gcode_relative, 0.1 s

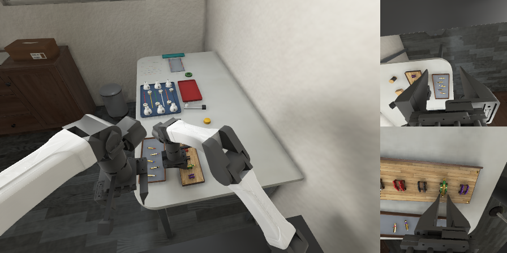R 457 -78 37, -4 -1 -100, -100 1 4, 17. L 249 113 233, 3 0 -100, 1 100 0, 75. Camera 33 -16 728, 69 -14 -71, -19 -98 0

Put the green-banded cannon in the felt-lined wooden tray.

T1 G91 G1 X0.8 Y0.6 Z-0.2 A0.1 B-0.2 C0.0 S16.6
